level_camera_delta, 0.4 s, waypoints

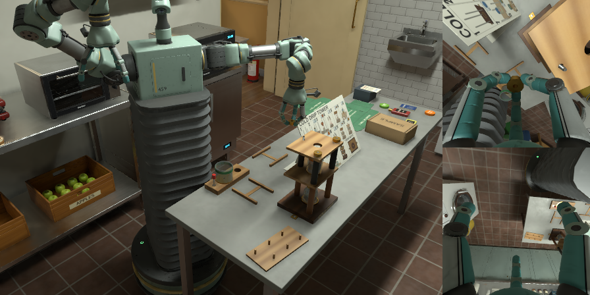R -355 394 1130, 0 100 0, 92 0 38, 142, tips 0 -82 147, 71 41 147, -71 41 147. L 282 680 1358, -1 100 1, 63 1 -78, 22, tips 0 17 146, 17 -11 145, -18 -11 146. Base. Camera 1001, 0 51 86, 100 1 0

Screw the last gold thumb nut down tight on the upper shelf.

R500500500 L515482464501403499485t500473483i468519475m533520475 B500500500
